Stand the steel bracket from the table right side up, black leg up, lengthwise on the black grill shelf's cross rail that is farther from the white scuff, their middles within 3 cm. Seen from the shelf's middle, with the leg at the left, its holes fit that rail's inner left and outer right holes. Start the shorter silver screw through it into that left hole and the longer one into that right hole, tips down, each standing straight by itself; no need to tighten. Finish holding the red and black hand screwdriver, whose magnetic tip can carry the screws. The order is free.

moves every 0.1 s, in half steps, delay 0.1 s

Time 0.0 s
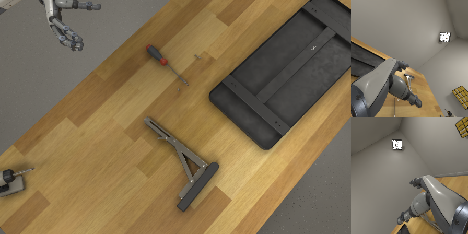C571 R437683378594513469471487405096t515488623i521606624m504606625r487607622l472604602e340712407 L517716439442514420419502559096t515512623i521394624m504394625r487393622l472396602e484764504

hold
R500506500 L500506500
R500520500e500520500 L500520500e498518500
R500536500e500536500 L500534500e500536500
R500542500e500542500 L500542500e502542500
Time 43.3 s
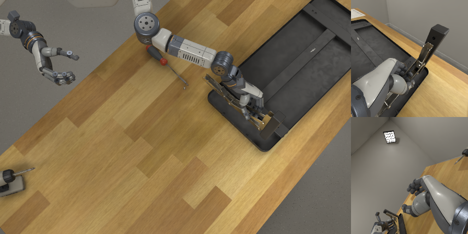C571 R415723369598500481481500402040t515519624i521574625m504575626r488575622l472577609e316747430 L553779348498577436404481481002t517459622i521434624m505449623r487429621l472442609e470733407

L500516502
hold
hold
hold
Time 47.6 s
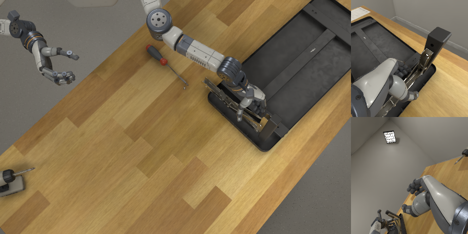C571 R415723369598500481481500402040t515519624i521574625m504575626r488575622l472577609e316747430 L553781350498585447406480471062t515492624i521415626m504415625r487414621l472412610e476734408

L493502505491488473500e438526492
L493502505491486473500t500499500r500501500l500500499
L493504505492486475500i500501500m500501500l500500501
L493502505491488473500l500500501e462558512
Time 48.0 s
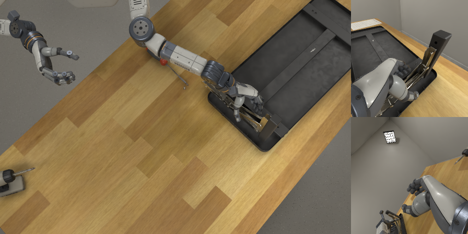C571 R415723369598500481481500402040t515519624i521574625m504575626r488575622l472577609e316747430 L553782351517580443407495464062t515491624i521415626m504415625r487414621l472413609e466739407

L492502503491488473500e469566519
L492504501491488473500i500499500l500502500e477562522
L492504503490488473500i500500499l500499499e486560525
L492504503490490477500l500498499e492554528
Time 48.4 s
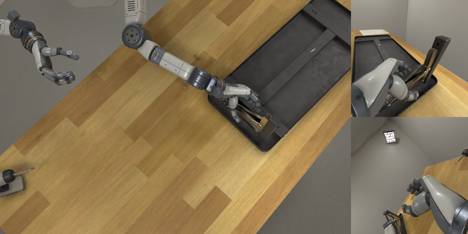C571 R415723369598500481481500402040t515519624i521574625m504575626r488575622l472577609e316747430 L552782351539571441411511455061t515491624i521415626m504416625r487415621l473416611e459752411

L496502501493494485500i500501500
Ll499498499
L500500500l499496499
Ll499496499
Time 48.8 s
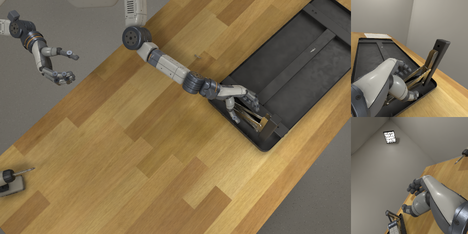C571 R415723369598500481481500402040t515519624i521574625m504575626r488575622l472577609e316747430 L551782352547565440414517451060t515491624i521416625m504416625r487415621l473417611e458759415

Lt500495500i500505500m500505500r500505500l499498498
L500502502t501489500m500503500l499503499
L499502504t500496500m500504500l500499499e503508504
Lt500496500i500505500m500505500r500505500l500503499
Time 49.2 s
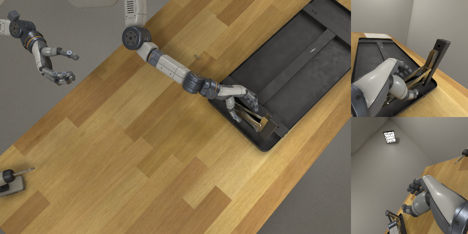C571 R415723369598500481481500402040t515519624i521574625m504575626r488575622l472577609e316747430 L551782352547565440414517452050t515484625i521420625m504419625r487419621l472417610e458759415

Lt500497500i500505500r500505500l500504500
Li500505500m500505500r500505500l500504500
Lt500496500i500505500m500505500r500505500l500505500
Lt500496500i500505500m500505500r500504500
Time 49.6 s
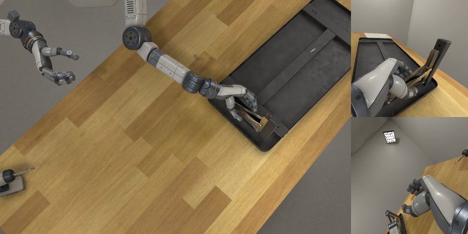C571 R415723369598500481481500402040t515519624i521574625m504575626r488575622l472577609e316747430 L551782352547565440414517451041t516481625i521426625m504424625r487425621l472420609e458760415

Lt499496500i500505500m500505500r500504500l500504500
Lt500496500i500505500m500505500r500504500l500505500
Lt500496500i500501500m500505500r500504500l500505500
Lt500495500m500505500r500504500l500505500
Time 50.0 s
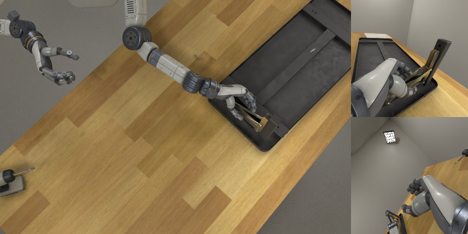C571 R415723369598500481481500402040t515519624i521574625m504575626r488575622l472577609e316747430 L551782352547565440414517451031t515477625i521430626m504431625r487430621l472426609e458760415

Lt500495500m500505500r500504500l500505500
Lt500495500m500505500r500504500l500505500
Lt500495500m500501500r500504500l500505500
Lt501485495i500510497m500504498r500504500l500505500
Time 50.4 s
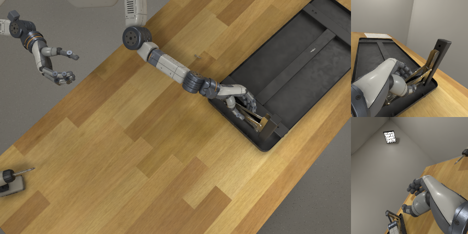C571 R415723369598500481481500402040t515519624i521574625m504575626r488575622l472577609e316747430 L551782352547565440414517451025t515472625i521430626m504435626r487435621l472432609e458760415

Lt503470487i499518494m501508496
Lt505459478i499525491m501513494
Lt504461480i499524492
Li499525492m500514495r500501500
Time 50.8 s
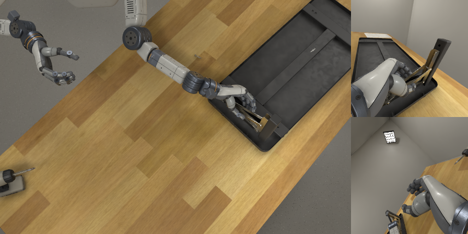C571 R415723369598500481481500402040t515519624i521574625m504575626r488575622l472577609e316747430 L551783352547565440414517451020t516468624i521431625m504435625r487438621l472436609e458760415

hold
L500500500500500500500m501514494
L500500500r501506498
hold
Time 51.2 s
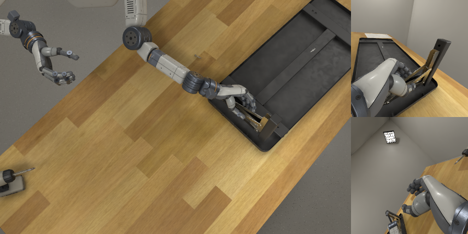C571 R415723369598500481481500402040t515519624i521574625m504575626r488575622l472577609e316747430 L551782352547565440415517451020t516468624i520431625m504435625r487438621l472437609e458760416

L500496500
L500480500e502498498
L500460500e503496495
L506448499e510494496
L512446500e520494497
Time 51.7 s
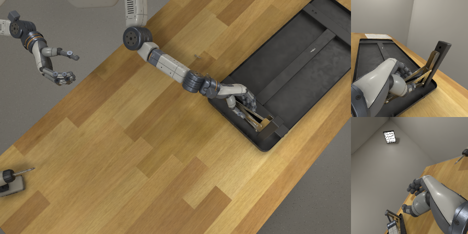C571 R415723369598500481481500402040t515519624i521574625m504575626r488575622l472577609e316747430 L551779352547565441414517451020t516468624i520431626m504435625r488439621l472437609e458760415

L532462499e540496499
L552478497r500502500e557492499
L562492498
L562490496500502498500
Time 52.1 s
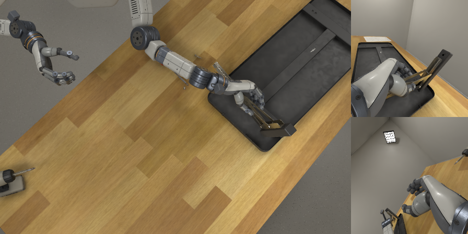C571 R415723369598500481481500402040t515519624i521574625m504575626r488575622l472577609e316747430 L558772352547566441414517451020t515469624i519432625m504435625r488441621l472437609e467759415

L562490498
L563490500
L541492505t502464482i501526490m500515493r500502499
L515496506
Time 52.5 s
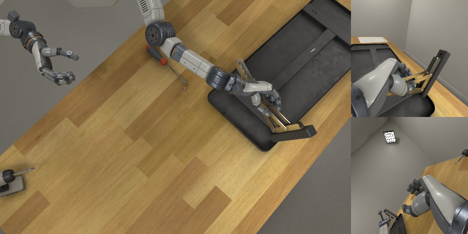C571 R415723369598500481481500402040t515519624i521574625m504575626r488575622l472577609e316747430 L571771350546566440414517452019t518467623i519431626m504435626r488440621l472437609e480752415

Lt501463481i501523491m501519492r500506498l500503500
hold
L498500500
L486500500t500463481i499520492m503519491r501507498
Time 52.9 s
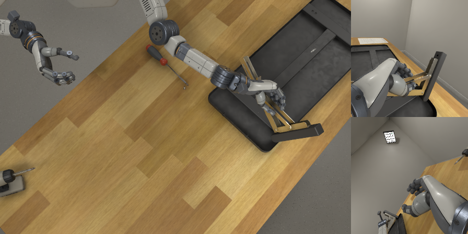C571 R415723369598500481481500402040t515519624i521574625m504575626r488575622l472577609e316747430 L574771351546566440414517452016t517466623i521436625m502434626r487440622l472439609e482751415

L473498498t499466483i499508497m504524489r502508497l500502500
L471502499
L476504500
L484508501
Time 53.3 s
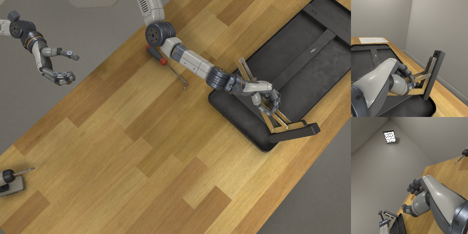C571 R415723369598500481481500402040t515519624i521574625m504575626r488575622l472577609e316747430 L569772350546566440414517452008t518464623i520450621m504432627r487438622l472441609e477755415

L488510500t498465481i500505498m501525488r501510496
L486508502
L482506501
L482506501
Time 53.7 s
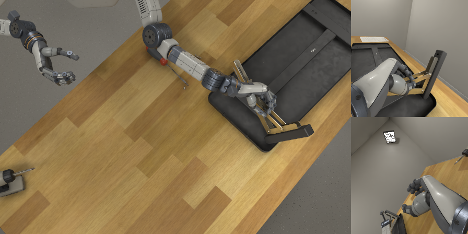C571 R415723369598500481481500402040t515519624i521574625m504575626r488575622l472577609e316747430 L566775350547565440414518452008t518465623i521450621m506432627r488438622l472441609e475757416

L482508501t497464481i500503499
L480508501
L482508501
L490506500
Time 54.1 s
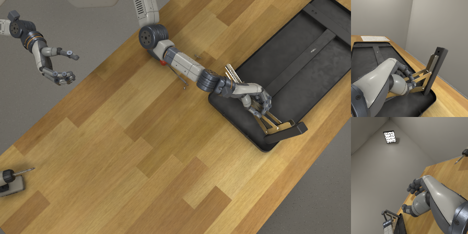C571 R415723369598500481481500402040t515519624i521574625m504575626r488575622l472577609e316747430 L562776351547565440414518452008t519465624i521451621m507433627r487439622l472441609e472759416

L496502501t496464480i499501499
hold
hold
L490504500500500498500
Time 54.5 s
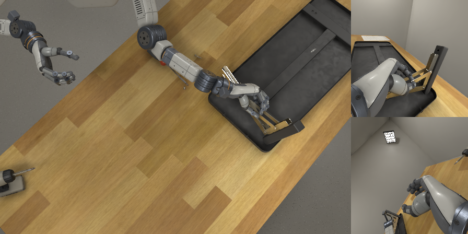C571 R415723369598500481481500402040t515519624i521574625m504575626r488575622l472577609e316747430 L561777351547565440414518452008t519465624i520451621m508433627r487439622l472441609e470760417

L484506499499498496500
L481508497501498496500t495464481m497525488
L484508499501498496500
L482510499501498496500
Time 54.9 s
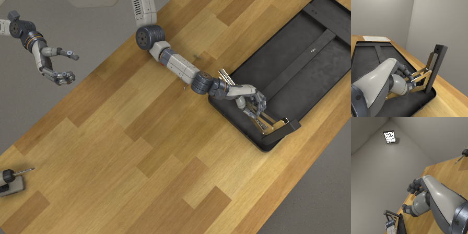C571 R415723369598500481481500402040t515519624i521574625m504575626r488575622l472577609e316747430 L559778350550563441415520451008t518465623i520451620m505433627r487439622l472441609e469762417

L483508497499496496500t494467482i500506497m506523489r501509496
L485508496501496496500t490470484i500511495
L485508496501498496500
L491504497m507524488
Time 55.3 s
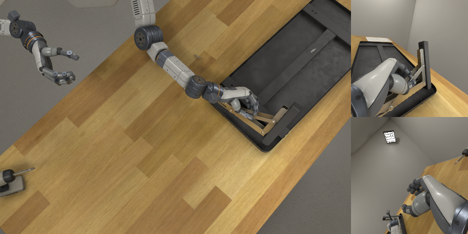C571 R415723369598500481481500402040t515519624i521574625m504575626r488575622l472577609e316747430 L555781350553562442417523448005t521460622i520446622m498434626r487443621l472441609e467764418

hold
hold
L500498500t490467481i500504498m501526487
L500498500502500500500t491464480i501500500m499525487r501507497
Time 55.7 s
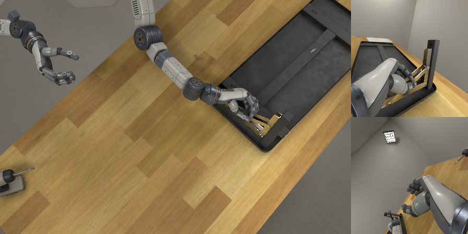C571 R415723369598500481481500402040t515519624i521574625m504575626r488575622l472577609e316747430 L554782349554561442418524448007t520465624i520451620m506433626r487441621l472441609e467764419

L498498500507502495500
L495498497513502490500
L493498497514504488500t491467482i500505499m503526487
L493498497514504486500
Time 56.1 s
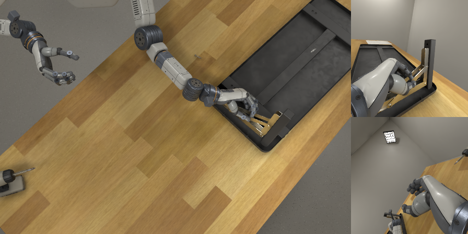C571 R415723369598500481481500402040t515519624i521574625m504575626r488575622l472577609e316747430 L554782349556562445418530451007t520463623i521448621m502433626r487442621l472441609e467764419

L496500499514504486500
L495500497514504486500t491465481i500502499
L495500497512504488500
L493500497512504488500
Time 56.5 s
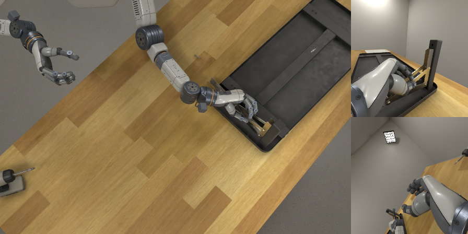C571 R415723369598500481481500402040t515519624i521574625m504575626r488575622l472577609e316747430 L553782348561561449421545458008t519465624i521450621m505433626r487441621l472441609e468766421

L493502497514506486500
L495502497512504486500
L498502498507502493500
hold
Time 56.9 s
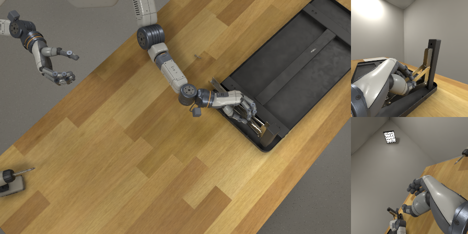C571 R415723369598500481481500402040t515519624i521574625m504575626r488575622l472577609e316747430 L552783348565559452424555464008t519464624i521450621m505433626r487440621l472441609e469768422

L500502500502500500500
hold
hold
L505500503499500504500
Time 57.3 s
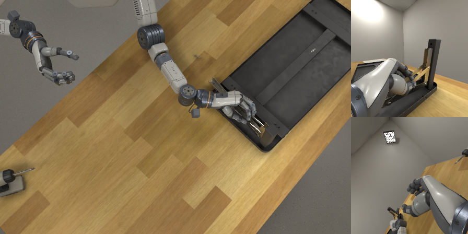C571 R415723369598500481481500402040t515519624i521574625m504575626r488575622l472577609e316747430 L551783348565559452425556465008t519464624i521450621m505433626r487440621l472441609e469768422

L507500507495500507500
L507500507493500507500i500500499m500526486r502508497
L507500507493500507500
hold
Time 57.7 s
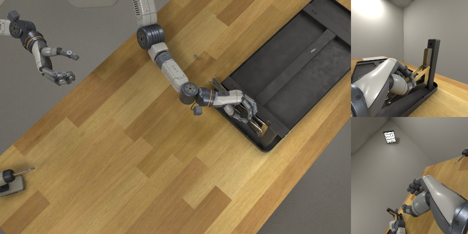C571 R415723369598500481481500402040t515519624i521574625m504575626r488575622l472577609e316747430 L552783349563560450422551464008t519464624i521449621m503433626r487440621l472441609e468768422

L500500502498498502500i499504498
Lt491468482i499507498
hold
L500500500502500500500
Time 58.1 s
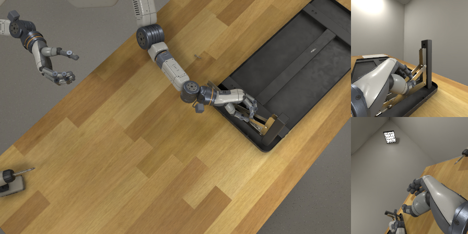C571 R415723369598500481481500402040t515519624i521574625m504575626r488575622l472577609e316747430 L553783349562560449421549462006t519462623i520447622m498435626r488442621l472441609e468768422

L498500498504500497500
L495500497505500495500t497475488i500505498m506517493r501505498
L495500497505498495500t497491497i500502500m503507498r500502499
L497496496504498497500t500501500i500499500m499499500r500499500l500499500
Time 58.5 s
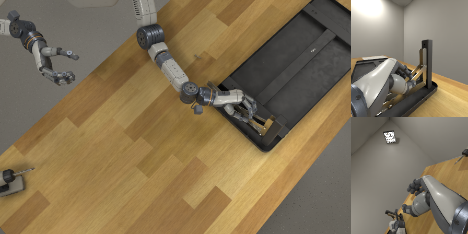C571 R415723369598500481481500402040t515519624i521574625m504575626r488575622l472577609e316747430 L552783349563560450423552464006t521462623i520447622m500434626r488442621l472441609e468768422

L497494496t498502500i500497500m498498500r500497500l500497500
L500494498t499499500i500499500m499500500r500499500l500499500
L500494498t499500499i500497500m499499499r500498500l500498500
L500494500t499506499i500493501m499495499r500494500l500492500
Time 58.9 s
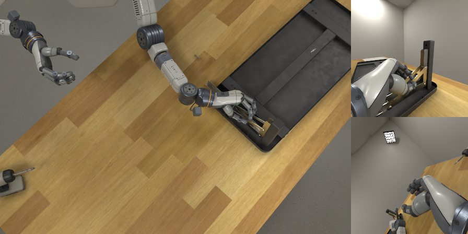C571 R415723369598500481481500402040t515519624i521574625m504575626r488575622l472577609e316747430 L552782348564560451423553464012t520466624i520445623m498432626r487440621l472439609e468768422

L498496500t497509500i500491502m502496499r500492500l500491500
L498498500t496509501i500491502m504500500r500493501l500492500
Lt497504501i500494502m504504500r501496501
Li500496501l500499500
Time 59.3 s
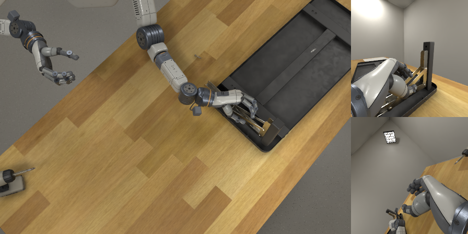C571 R415723369598500481481500402040t515519624i521574625m504575626r488575622l472577609e316747430 L552781348564559451423553464027t517474624i520436624m501429625r487432621l472430609e468767421

Lt499499500m502502500
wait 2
Li501499500m501502499
L500502498m501503499
hold
Li500499500m501503499
hold
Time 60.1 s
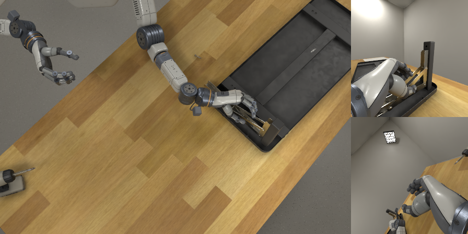C571 R415723369598500481481500402040t515519624i521574625m504575626r488575622l472577609e316747430 L552781348564560451423553464027t515474624i521433625m504431625r488432622l472430609e468767421

Li500498500
Li499498501m501504499
L500500498t500501500i499496501m500502499r500499500l500499500
L500496498
L500494500t500504500i500493500m500500499r500496500l500496500
L500494500i500493500m500499499
